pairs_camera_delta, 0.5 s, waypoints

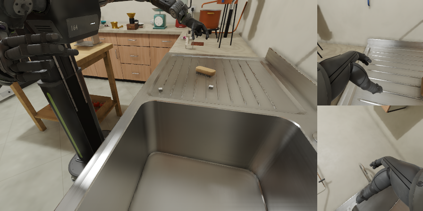R -160 -98 256, 96 -16 23, 26 21 -94, 81, tips 13 -11 103, 20 89 104, 5 90 105, -8 34 57, -18 33 51. L 232 -380 829, 18 98 -5, -96 17 -20, 71, tips 13 2 104, 20 -81 105, 6 -80 106, -8 -34 55, -18 -33 50. Camera 1203, -2 -81 -58

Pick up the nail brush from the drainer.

R: position x=+144 y=+25 z=+96 rotation rx=+0.2 ry=-16.8 rz=-0.4 thumb thumb_x=+0 thumb_y=+0 thumb_z=+0 index index_x=+0 index_y=+0 index_z=+0 middle middle_x=+0 middle_y=+0 middle_z=+0 ring ring_x=+0 ring_y=+0 ring_z=-1 little little_x=+0 little_y=+0 little_z=+0 | L: position x=+0 y=+0 z=+0 grip=+1 thumb thumb_x=+0 thumb_y=+0 thumb_z=+0 index index_x=+0 index_y=+0 index_z=+0 middle middle_x=+0 middle_y=+0 middle_z=+0 little little_x=+0 little_y=+0 little_z=+0
